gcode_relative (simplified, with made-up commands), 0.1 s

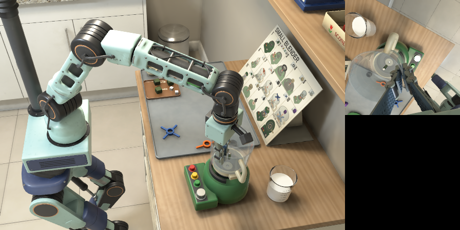R 503 -287 219, 5 6 -100, -72 -69 -8, 4. Base. Camera 246 -964 1080, 12 71 -70, 99 -16 0

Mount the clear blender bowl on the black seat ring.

G91 G1 X-0.3 Y0.4 Z-2.0 A-0.1 B-0.1 C-0.3 S0.4
